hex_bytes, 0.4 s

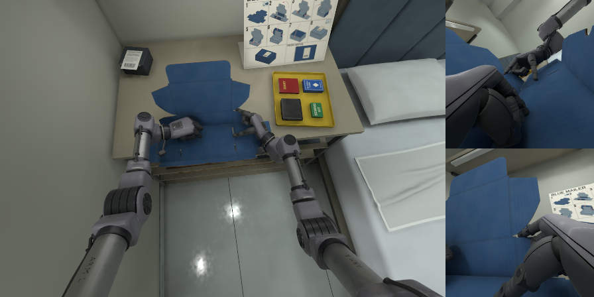R 59 733 410, -83 44 33, 4 -55 83, 70, tips 21 -12 123, 26 103 125, 5 44 74, -11 40 66, -27 37 60. L -99 763 358, 55 83 14, -78 56 -29, 0, tips 21 -44 80, 20 -43 123, 5 -44 74, -11 -40 66, -27 -37 60. Base. Head -9 69. Camera 1576, 0 93 36, 100 0 0

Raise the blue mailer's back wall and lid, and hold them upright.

7D78167F08008008000977E480D80480C80A7FD8008008008008008008008008007ED7C68238017E77F8FFF8008008008027D780C800800800800800800800800800800800800800800
